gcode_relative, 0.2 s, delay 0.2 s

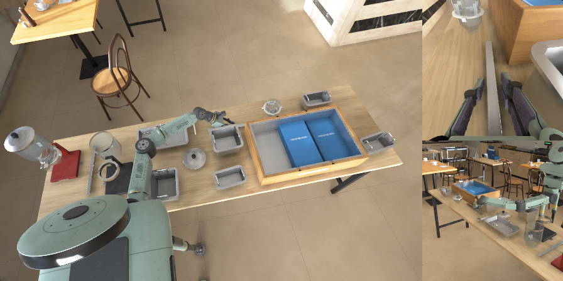R 731 -552 32, -10 -77 -63, -99 14 0, 33. Base. Camera -1 -359 1194, 49 -3 -87, -18 -98 -7

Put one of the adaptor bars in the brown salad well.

G91 G1 X0.0 Y0.0 Z0.0 A0.0 B0.0 C0.0 S0.1
